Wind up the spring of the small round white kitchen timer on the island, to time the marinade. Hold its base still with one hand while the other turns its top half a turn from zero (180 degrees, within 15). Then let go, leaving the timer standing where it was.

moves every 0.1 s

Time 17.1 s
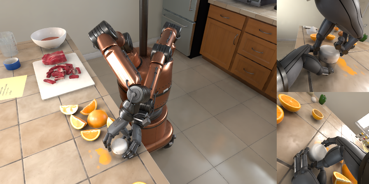C539 R481658367507598484408500461070t513497605i520580605m505580606r491535548e465581446 L483666368425549455452507587056t513493605i520424605m505425605r491464547e530620478

Rt500495500i499505500r500498506
Ri500501500r500499505
R500499500500494500500t500502500r500499504
R499499500499483500500r500500503
R498499500499472500500e478490512
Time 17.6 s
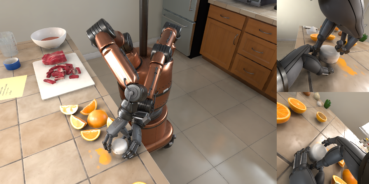C539 R481658367510598485416500446074t513496605i520583605m505583605r491534555e463580447 L483666368425548455452507587056t513493605i520424605m505425605r491464547e530620478

R498499499500462500500
R499499498500457500500
R499498499499455499500
R499498499499457499500
R499499499500462499500e470511506
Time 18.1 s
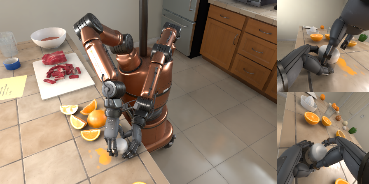C539 R481658367517599497478501403074t513496605i520583605m505583605r491534555e449576454 L483666368425548455452507587056t512493605i520424605m505425605r491464547e530620478

R500500499500465500500
R500500499499466500500
R500499499499466499500t500505500i500496500m500495500e465539498
R499499500500470499500
R498500500499476500500i500496500
